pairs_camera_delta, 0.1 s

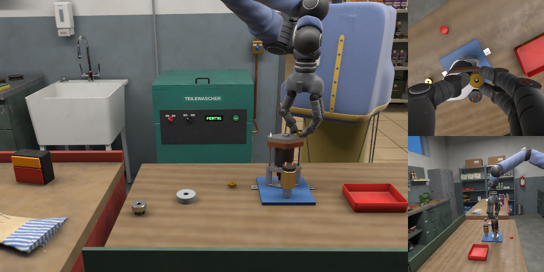R 298 -22 1133, 2 94 34, 83 18 -53, 14, tips 0 -21 176, 15 14 177, -15 16 177. Base. Camera 578, -2 -94 -34

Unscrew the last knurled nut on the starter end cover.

position x=+1 y=-1 z=-1 rotation rx=-0.4 ry=-22.8 rz=-8.5 grip=-13 thumb thumb_x=+0 thumb_y=+22 thumb_z=-10 index index_x=+0 index_y=-14 index_z=-6 middle middle_x=+0 middle_y=-17 middle_z=-7 | base forward=+0 left=+0 turn_left=+0.0
